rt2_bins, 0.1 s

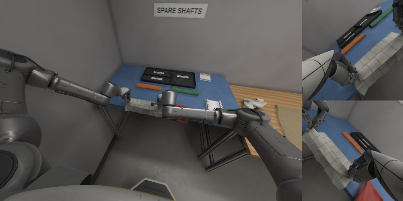R 620 53 66, 4 0 -100, 95 30 3, 0, tips 20 58 129, 27 61 136, 5 57 135, -11 53 132. L 631 307 67, 4 0 -100, -98 18 -4, 0, tips 17 -43 134, 26 -54 136, 5 -51 136, -11 -51 132. Base. Head 12 46. Camera 135 18 634, 68 14 -72, 21 -98 0

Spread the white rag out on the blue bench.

0 125 129 123 128 128 128 255 128 128 128 128 128 128 128 128 128 128 128 128 125 128 123 128 128 128 255 128 128 128 128 128 128 128 128 128 128 128 128 128 128 128 128 128
